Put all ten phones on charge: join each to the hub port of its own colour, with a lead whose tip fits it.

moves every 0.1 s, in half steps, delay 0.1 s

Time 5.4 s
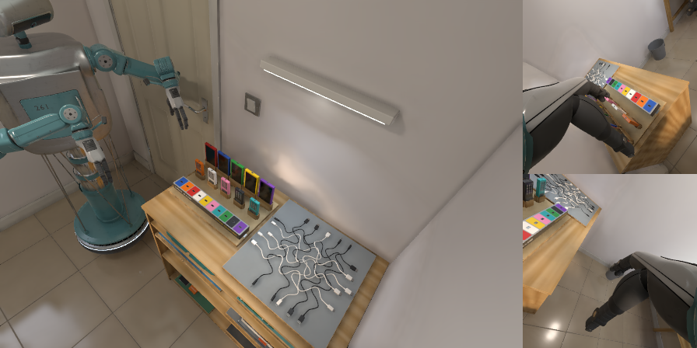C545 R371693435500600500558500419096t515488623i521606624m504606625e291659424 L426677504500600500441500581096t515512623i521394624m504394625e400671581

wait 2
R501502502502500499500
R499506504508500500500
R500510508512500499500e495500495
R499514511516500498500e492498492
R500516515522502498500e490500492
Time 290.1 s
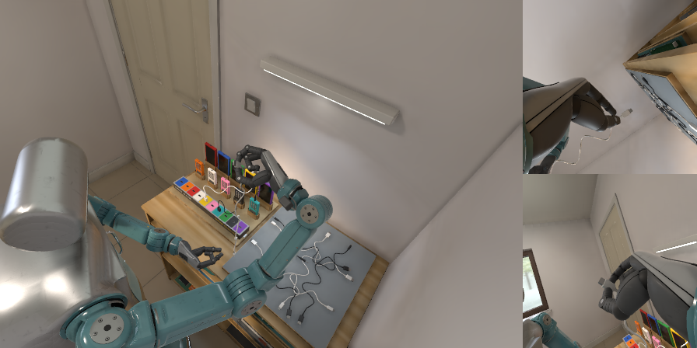C545 R497614373405526516502454589002t518534606i518558608m507544562e508672319 L485725374593504536464500593000t515462624i516444626m506457575e367723410

hold
hold
hold
hold
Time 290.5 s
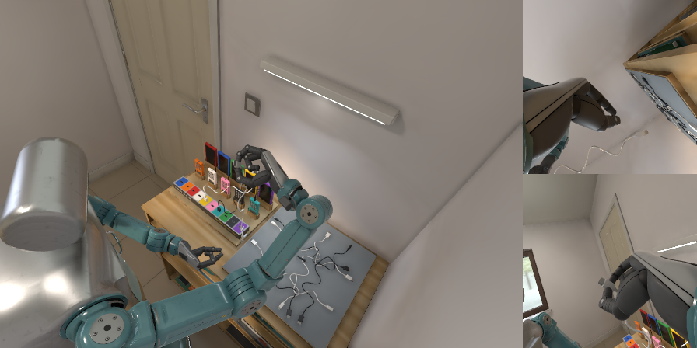C545 R497614373405526516502454589002t518534606i518558608m507544562e508672319 L485725374593504536464500593000t515462624i516444626m506457575e367723410

hold
hold
hold
hold
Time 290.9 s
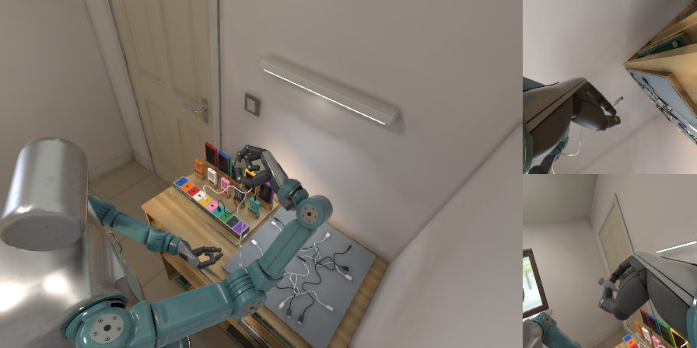C545 R497614373405526516502454589002t518534606i518558608m507544562e508672319 L485725374593504536464500593000t515462624i516444626m506457575e367723410

hold
hold
hold
hold
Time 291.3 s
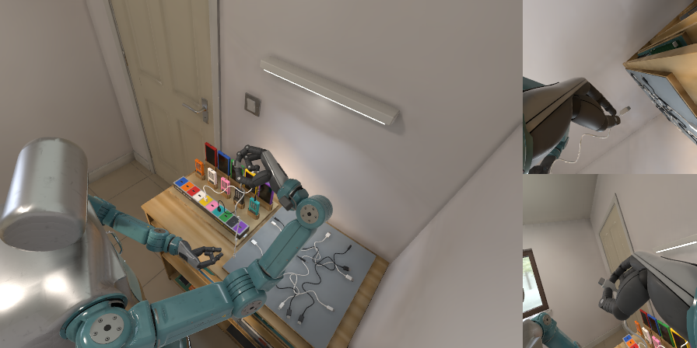C545 R497614373405526516502454589002t518534606i518558608m507544562e508672319 L485725374593504536464500593000t515462624i516444626m506457575e367723410

hold
hold
hold
hold
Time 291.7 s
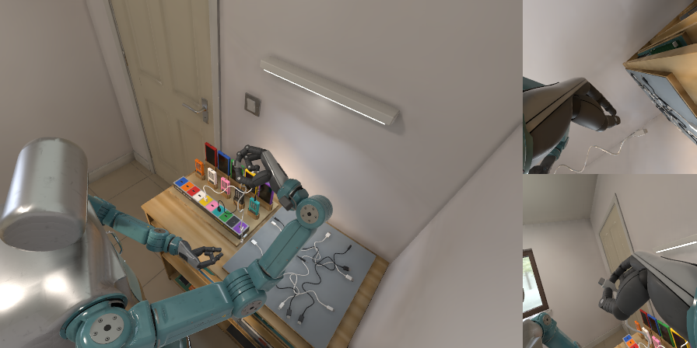C545 R497614373405526516502454589002t518534606i518558608m507544562e508672319 L485725374593504536464500593000t515462624i516444626m506457575e367723410

hold
hold
hold
hold
